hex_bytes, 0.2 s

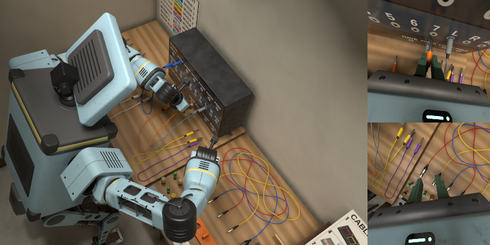R 150 1344 670, 7 93 37, 97 1 -22, 30. L 92 1383 981, 49 82 30, 52 0 -85, 12. Base. Camera 1519, 4 84 54, 100 -5 0

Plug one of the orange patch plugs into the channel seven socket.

800800800800800800BAA84B7FF83A800800800FFF800800800
